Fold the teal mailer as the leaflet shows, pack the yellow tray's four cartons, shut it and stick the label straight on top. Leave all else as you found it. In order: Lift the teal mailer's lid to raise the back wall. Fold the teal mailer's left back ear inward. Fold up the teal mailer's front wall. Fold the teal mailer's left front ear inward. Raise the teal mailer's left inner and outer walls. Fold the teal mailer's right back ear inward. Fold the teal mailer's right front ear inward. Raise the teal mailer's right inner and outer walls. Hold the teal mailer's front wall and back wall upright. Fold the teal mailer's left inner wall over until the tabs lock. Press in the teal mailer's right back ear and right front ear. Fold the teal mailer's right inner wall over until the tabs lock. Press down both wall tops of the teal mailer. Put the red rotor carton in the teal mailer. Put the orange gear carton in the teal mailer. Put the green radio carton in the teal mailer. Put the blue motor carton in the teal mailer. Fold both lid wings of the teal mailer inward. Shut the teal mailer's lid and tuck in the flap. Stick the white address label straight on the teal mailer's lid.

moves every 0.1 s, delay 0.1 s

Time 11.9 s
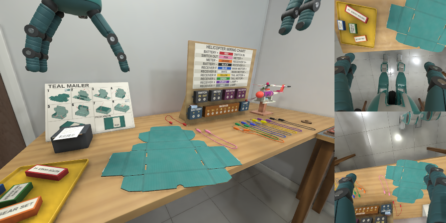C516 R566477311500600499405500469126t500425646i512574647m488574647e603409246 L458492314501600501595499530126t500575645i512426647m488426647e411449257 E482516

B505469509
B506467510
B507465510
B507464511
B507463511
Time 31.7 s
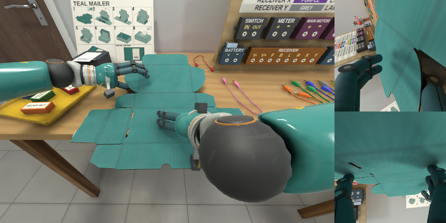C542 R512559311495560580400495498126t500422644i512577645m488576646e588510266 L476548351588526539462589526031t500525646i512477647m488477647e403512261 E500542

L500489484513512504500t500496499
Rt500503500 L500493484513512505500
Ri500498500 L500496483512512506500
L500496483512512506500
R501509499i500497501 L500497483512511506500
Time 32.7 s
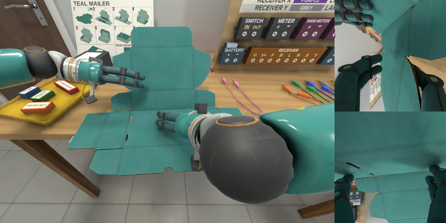C542 R512559310495560580400495497126t500422643i512579644m488576646e588510266 L476543333594531514471553580031t500525646i512477647m488477647e394510256 E500542

Ri500493503 L500503486515509504500
Ri500492504 L500503487515509504500
Rt500506503 L499505488515508503500
Ri500491504 L499505489516508502500
L499506489515508503500
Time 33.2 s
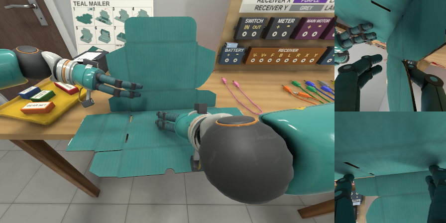C542 R512559310495560580400495497126t500422644i512579645m488576646e588510266 L475544326594533509482525595030t500524646i512477647m488477647e392511253 E500542

Ri500490504 L499505489515508503500
Ri500490504 L499505489516508503500
Ri500489504 L499506489515508502500
Rt500507502 L498507489515507502500
Ri500488504 L498509490516507502500
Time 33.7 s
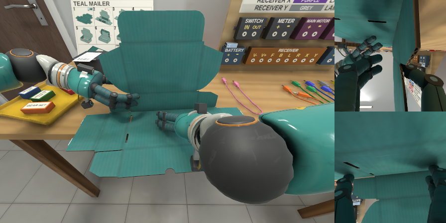C542 R512559310495560580400495497126t500422644i512578645m488576646e588510266 L475546321593535506496495600030t500524646i512477647m488477647e391512250 E500542

L498509490516508502500t500495498
Rt500508503i500488504 L499510490515508502500
Ri500488504 L498511489515508502500
L498511489516508501500t500495499
Ri500487505 L499510492512506501500
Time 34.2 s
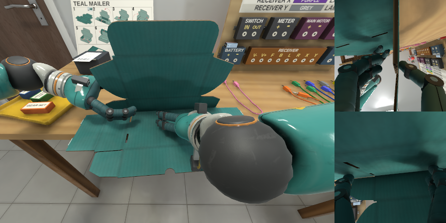C542 R512559311495560580400495497126t500421643i512577645m488576646e588510266 L474549315593537503511465593030t500524645i512477647m488477647e390515246 E500542

Rt500509504 L499507496505502501500
hold
hold
Ri500487505 Lt500496499
L500502503496498500500t500497499
Rt500509504i500486505 L500499507489495500500
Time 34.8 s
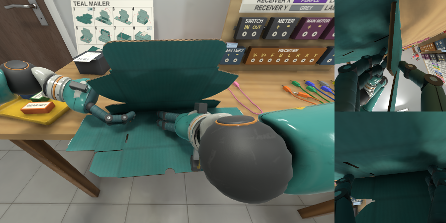C542 R512559311495560580400495497126t500422644i512577645m488576646e588510266 L474550314593537503513461591029t500523645i512477647m488477647e390516245 E500542

L501496510485493499500
L501494510483492499500
L502494510483492499500t500498500
L502493510484492499500
L502494510484492498500t500499500
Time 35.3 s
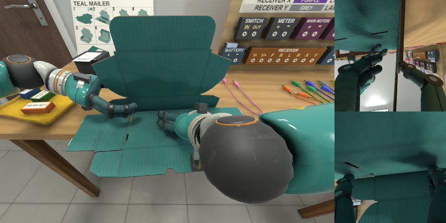C542 R512559310495560580400495497126t500422644i512577645m488576646e588510266 L475547319593536505500487599028t500522645i512477647m488477647e390513249 E500542

L501496511484492498500
L502497511484493498500t500499500
L502497510484493498500t500501500e504500505
Ri500486504 L502497510484492498500
L502497510484492498500
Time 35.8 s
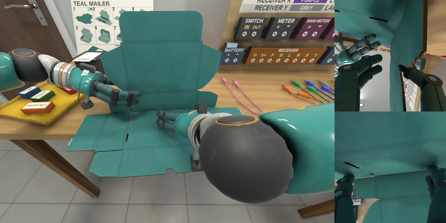C542 R512559311495560580400495497126t500422644i512576645m488576646e588510266 L475545324594535508485518597029t500523645i512477647m488477647e392512252 E500542

L496500510489495502500
L486509507495500510500
L479513505500504515500
Rt500509503 L479514504502506516500
L481511502504507515500
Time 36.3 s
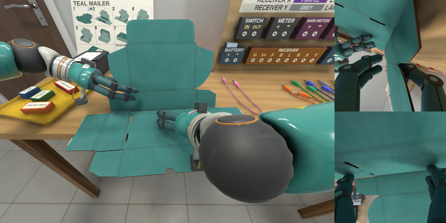C542 R512559311495560580400494498126t500422644i512575645m488576646e588510266 L470547328589546506479528594030t500524645i512477647m488477647e391506256 E500542

Ri500488504 L483507500507509514500
L484505498509510513500t500501500
L485505497509509512500
Rt500510504i500489505 L489504497508508513500
L494502495507508514500
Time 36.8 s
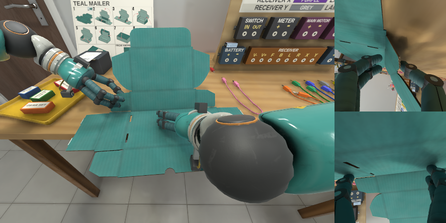C542 R512559311495560580400494498126t500422644i512575645m488576646e588510266 L461551327575566501489511599030t500524645i512477647m488477647e387499259 E500542

L498499493505507513500t500499500
Rt500510504i500489504 L501498490504505511500
Rt500510504 L505497487502503507500
Rt500511504i500489503 L511496483
L517496484t500498500
